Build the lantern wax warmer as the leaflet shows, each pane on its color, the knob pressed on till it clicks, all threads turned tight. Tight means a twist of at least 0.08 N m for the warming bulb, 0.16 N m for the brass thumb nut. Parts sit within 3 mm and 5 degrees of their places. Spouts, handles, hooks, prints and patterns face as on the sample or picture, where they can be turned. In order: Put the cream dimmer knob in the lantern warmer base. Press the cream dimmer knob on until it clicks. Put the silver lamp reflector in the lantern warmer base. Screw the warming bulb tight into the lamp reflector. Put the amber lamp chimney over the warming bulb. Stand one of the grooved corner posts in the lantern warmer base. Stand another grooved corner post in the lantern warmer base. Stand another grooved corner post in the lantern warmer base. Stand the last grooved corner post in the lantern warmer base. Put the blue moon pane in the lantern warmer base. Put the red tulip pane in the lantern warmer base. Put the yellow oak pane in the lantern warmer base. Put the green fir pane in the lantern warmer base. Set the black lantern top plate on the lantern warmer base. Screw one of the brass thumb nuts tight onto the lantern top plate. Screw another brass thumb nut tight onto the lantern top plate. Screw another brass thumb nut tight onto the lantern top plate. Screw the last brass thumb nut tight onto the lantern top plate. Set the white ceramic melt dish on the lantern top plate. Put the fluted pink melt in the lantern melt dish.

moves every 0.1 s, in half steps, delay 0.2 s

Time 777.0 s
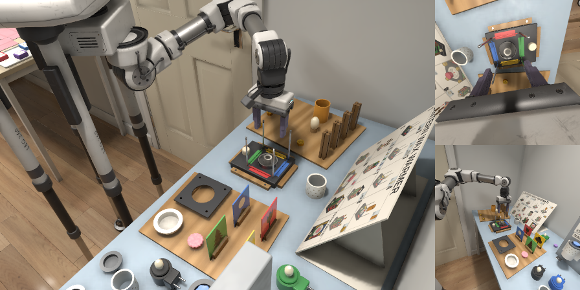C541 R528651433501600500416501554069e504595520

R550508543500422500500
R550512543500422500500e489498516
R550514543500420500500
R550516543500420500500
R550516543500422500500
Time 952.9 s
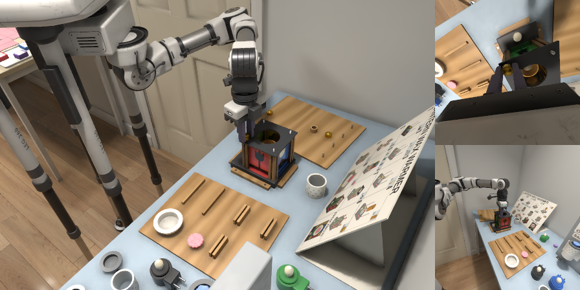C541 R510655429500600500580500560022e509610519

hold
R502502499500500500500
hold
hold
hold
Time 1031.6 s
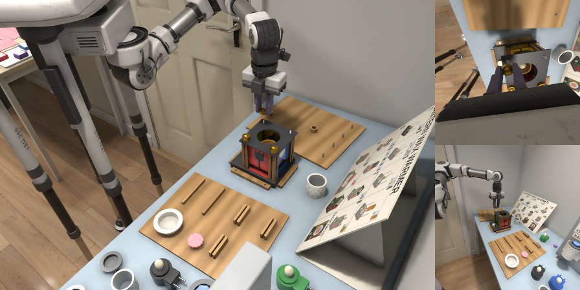C541 R524646447500600499584500445022e493589532

R500520500500486497500
R500512500500474500500
R501506502500468500500
R501504502500466500500
R500504500500466500500
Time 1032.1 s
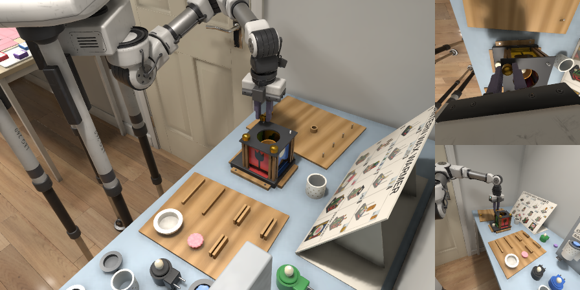C541 R524652447500600500590499456022e494590532

R500504500500466500500e499496498
R499504498500466500500
R499506498500470500500
R500508500500480500500
R500510500
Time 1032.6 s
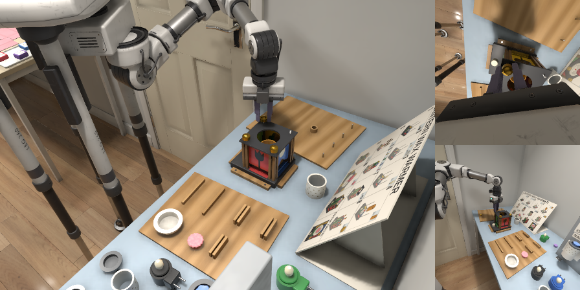C541 R524653447501600500598499482022e493588532

R498508501
hold
hold
R500506500500544500500
R500506500500590500500
R500506500500614500500
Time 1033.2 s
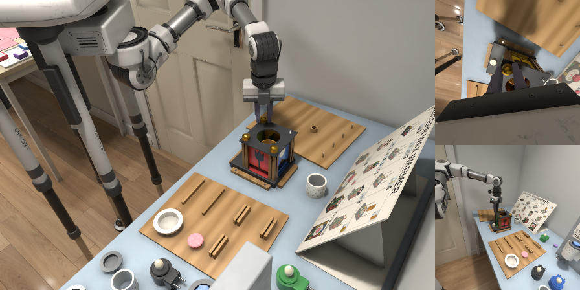C541 R524654447501600500600499491022e493587532

R500506500500616500500
R500506500500616500500e514544502
R500506500500616500500
R500506500500616500500
R500506500500616500500
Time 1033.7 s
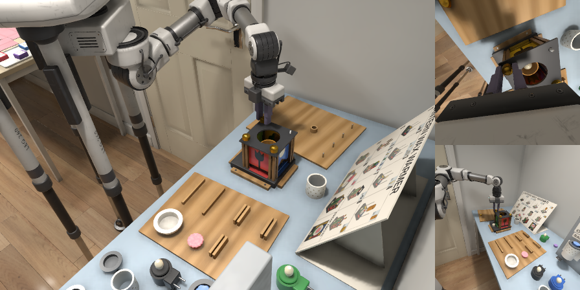C541 R524654447501600500556499417022e495595533

R500506500500616500500
R500506500500616500500
R500506500500616500500
R500506500502616499500e509534498
R500504500500614500500
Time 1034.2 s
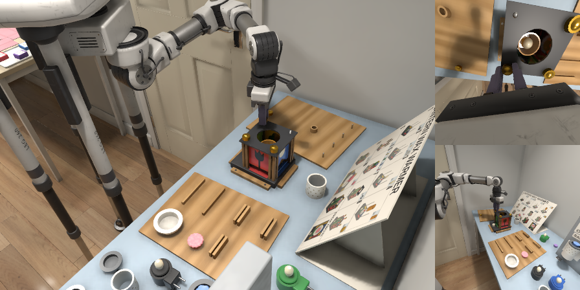C541 R524654447500600499461500408022e498603533

R500504500500616500500
R500504500500616500500
R500504500500616500500e498496501
R500504500500616500500
R500504500500616500500
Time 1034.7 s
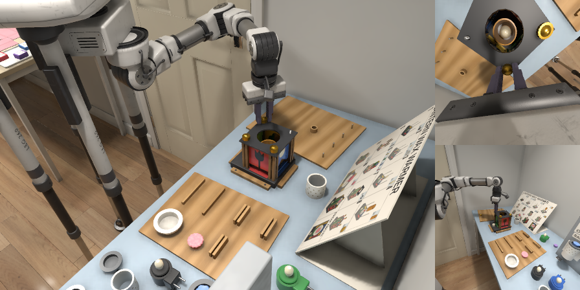C541 R524654447500600500401500484022e499610533

R500504500500616500500e503512498
R500504500500616500500e497488502
R500504500499616498500
R500504500500616500500
R500504500500616500500e503512498
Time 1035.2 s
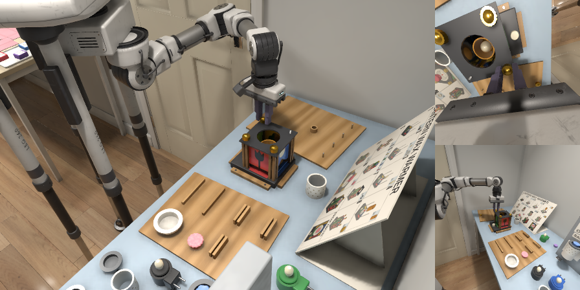C541 R524654447500600500433500574022e499609533

R500504500500616500500e497488502
R500504500500616500500
R500504500500614500500
R500504500500616500500
R500504500500608500512
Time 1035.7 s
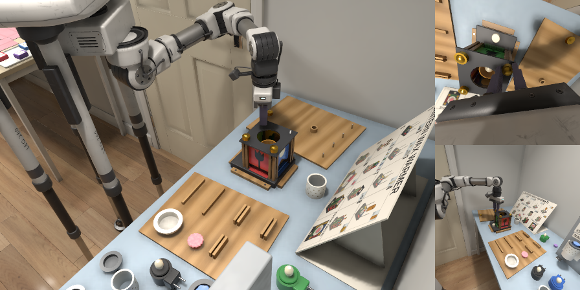C541 R524654447500600500527500596022e499609533

R500504500500572500500
hold
hold
hold
hold
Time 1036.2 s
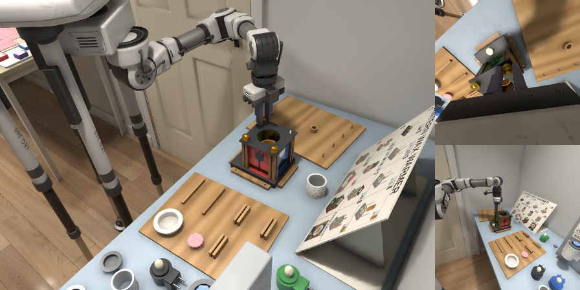C541 R524655447500600500583500556022e500614532

hold
hold
R500500500500458500500
R500500500500414500500
R500500500500390500500
R500500500500388500500
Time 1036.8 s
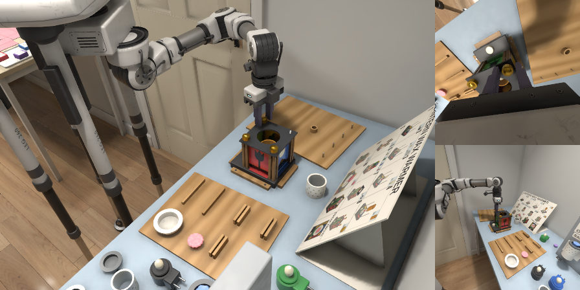C541 R524655447500600500571500570034e500613533

R500500500500386500500
R500500500500386500500
R500500500500388500500
R500500500500388500500
R500500500498388501500
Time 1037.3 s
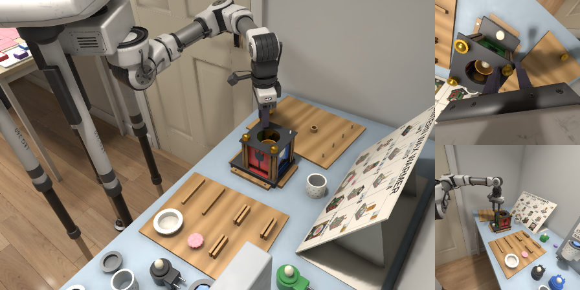C541 R524655447500600500480500598034e499607533

R500500500498388501500
R500500500500388500500
R500500500500388500500
R500500500500388500500
R500500500500388500500
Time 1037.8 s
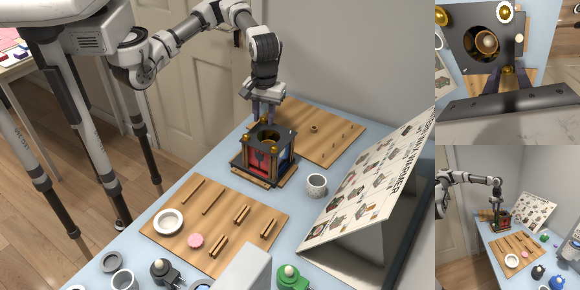C541 R524655447500600500407500537034e497599533

R500500500500388500500
R498500501500388500500e496492501
R500500500500388500500
R500500500498388501500e497496502
R500500500500386500500e501506502
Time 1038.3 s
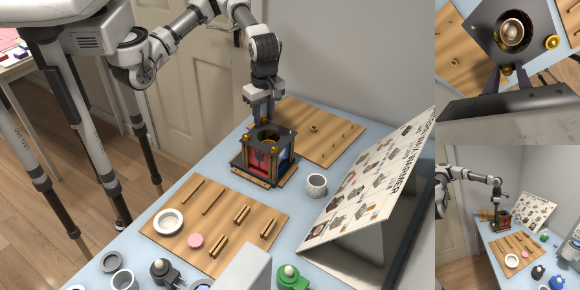C541 R524655447500600500418500443034e494591532

R500500500500386500500
R500500500500388500500e500502500
R500498500500388500500e501504502
R500500500500388500500
R500502500500388500500e502502499
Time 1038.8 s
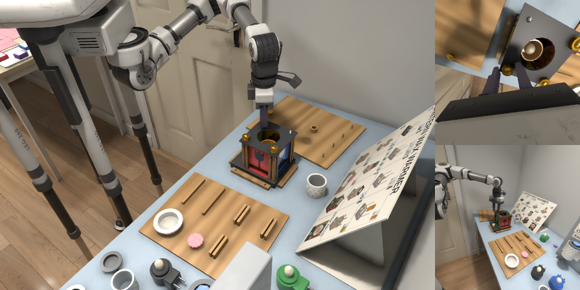C541 R524655447500600500493500400034e494591532

R500500500500388500500e501504502
R500500500500396500500
R500500500500432500500
R500500500500472500500
hold
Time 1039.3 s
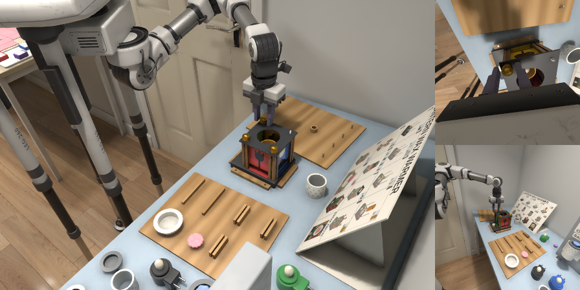C541 R524655447501600500578499438034e494590532

R500500500500500500467
hold
hold
hold
hold
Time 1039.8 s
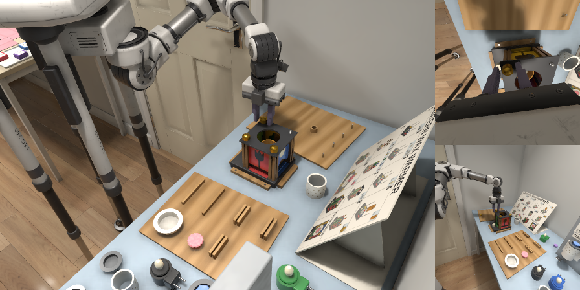C541 R524655447501600500586499448034e493589532

hold
hold
hold
R500500500500544500500
R500500500500588500500
R500500500500610500500
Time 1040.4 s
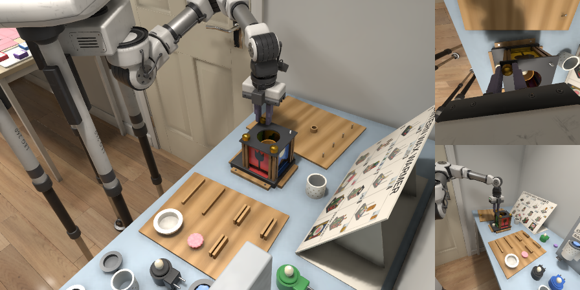C541 R524655447501600500585499447022e493589532

R500500500500612500500
R500500500500612500500e512542503
R500500500500612500500
R500500500500612500500
R500500500500612500500
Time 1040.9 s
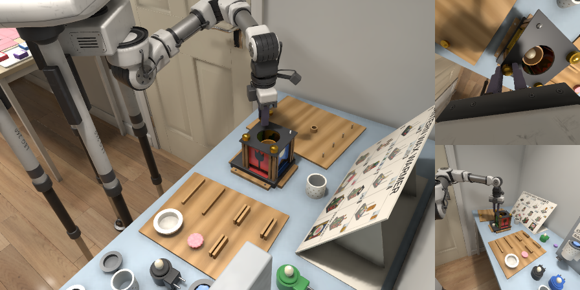C541 R524655447500600500505500400022e496597533

R500500500500614500500
R500500500499614498500
R500500500499612498500
R500500500499612498500
R500500500502612499500
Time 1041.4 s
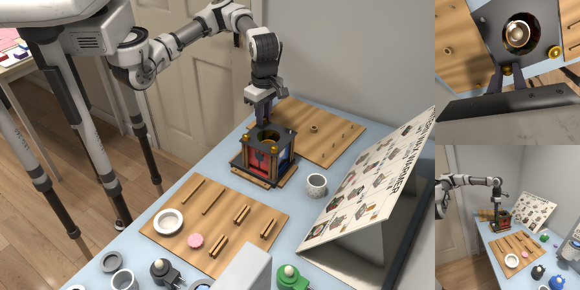C541 R524655447500600499419500442022e498605533

R500500500502612499500
R500500500500612500500e500498500
R500500500500612500500
R499500498500612500500
R499498498500614500500
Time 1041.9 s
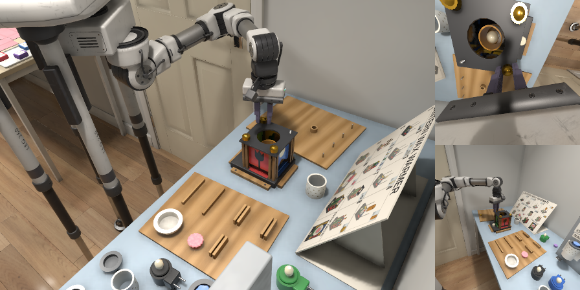C541 R524655447500600500407500536022e499610533

R499498498500614500500e497486502
R500498500500612500500e495482504
R500498500500612500500
R500498500500612500500
R499498498500612500500e496488505
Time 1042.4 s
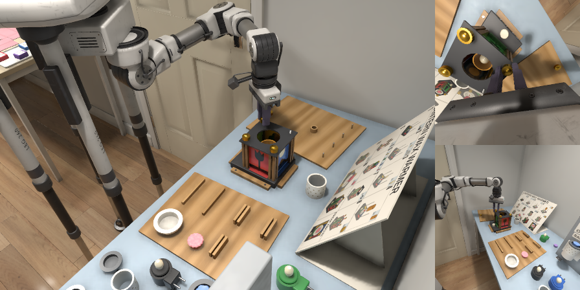C541 R524655447500600500469500595022e499609533

R499498498500612500500
R500498500500614500500e500500500
R500498500500606500511
R498498501500568500500
R500498500500528500500
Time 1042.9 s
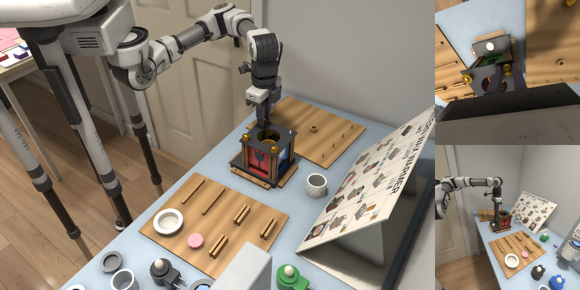C541 R524655447500600500570500571022e499610533

hold
hold
hold
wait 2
R500500500500456500500
R500500500500412500500
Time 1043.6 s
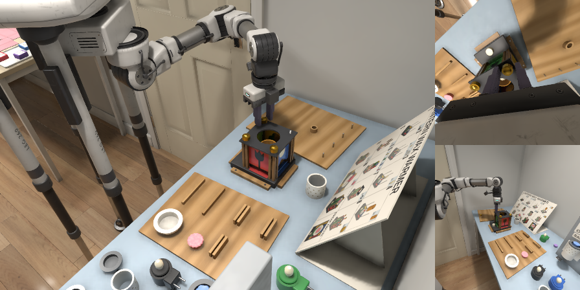C541 R524655447500600500583500555033e500612533

R498500501500388500500
R498500501500388500500
R500500500500388500500
R500500500500388500500
R500500500498388501500
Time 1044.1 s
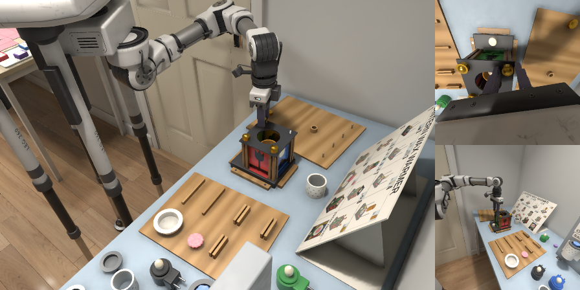C541 R524655447500600500538500592033e499607533

R500500500498388501500
R500500500500388500500
R500500500500388500500
R499500498500388500500
R500500500500386500500
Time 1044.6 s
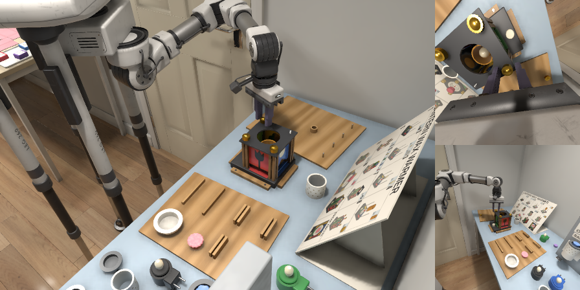C541 R524655447500600500436500577033e497599533

R500500500500386500500
R500500500500388500500e492476499
R500500500500388500500e500500503
R500500500500388500500
R500500500500388500500e500502503
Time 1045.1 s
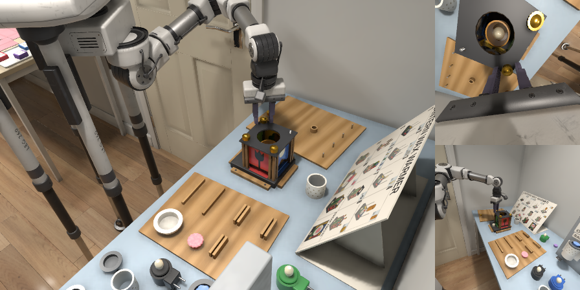C541 R524655447500600500401500488033e494591532

R500500500500388500500e501506502
R500500500500388500500e500504503
R500500500500388500500e501506502
R500500500500388500500
R500500500500388500500e501502502
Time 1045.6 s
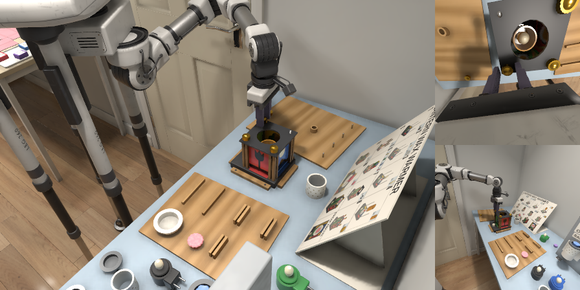C541 R524655447500600500455500411033e494591532

R500500500500388500500e501504502
R500500500500388500500
R500500500500388500500e501506502
R500498500500394500500e503508500
R500502500500432500500
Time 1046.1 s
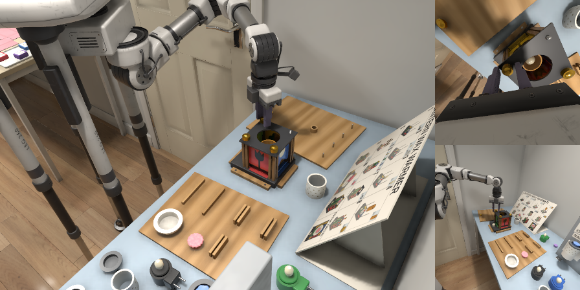C541 R524655447500600500550500413033e494591532

R500500500500472500500
hold
R500500500500500500467
hold
hold
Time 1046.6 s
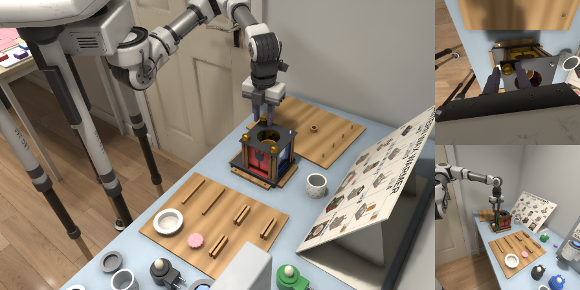C541 R524655447500600500586499448033e494591532

hold
hold
hold
hold
hold
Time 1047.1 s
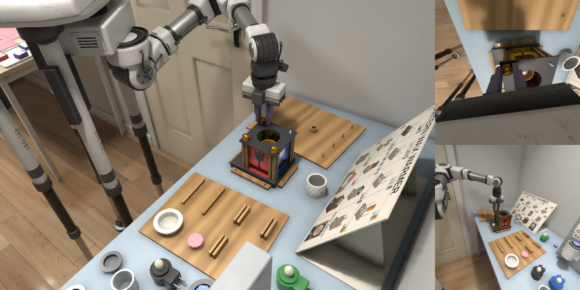C541 R524655447501600500586499448022e494591532

R500500500500544500500
R500500500500588500500
R500500500500610500500
R500500500500612500500
R500500500500612500500
R500500500500612500500e512538499
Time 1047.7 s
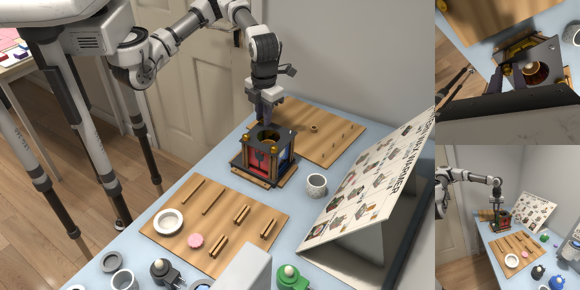C541 R524655447500600500551500414022e496596533

R500498500500612500500
R500498500500614500500
R500498500499614498500
R500498500499612498500
R500498500500612500500
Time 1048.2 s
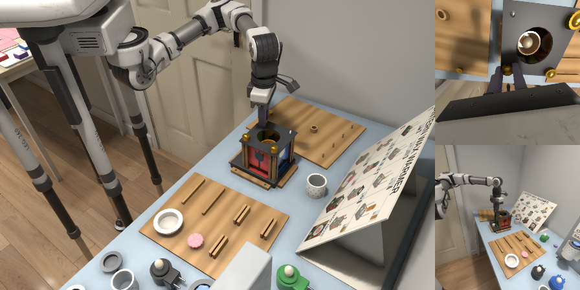C541 R524655447500600500456500410022e498604533

R500498500500612500500
R500498500500612500500
R500498500500612500500e500498500
R500498500499612498500e497488500
R500498500499612498500
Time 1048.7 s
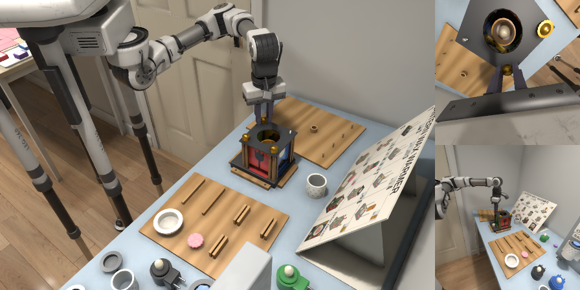C541 R524655447500600500403500477022e499611533

R500498500499612498500
R500498500500614500500e500494497
R499498498500614500500e499486498
R500498500499612498500
R500498500499612498500
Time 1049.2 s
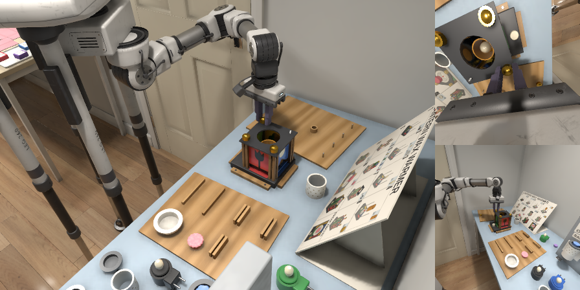C541 R524655447500600500435500576022e499610533

R500498500499612498500e497488500
R500498500500612500500
R500498500499612498500
R500498500499612498500
R500498500500606500511
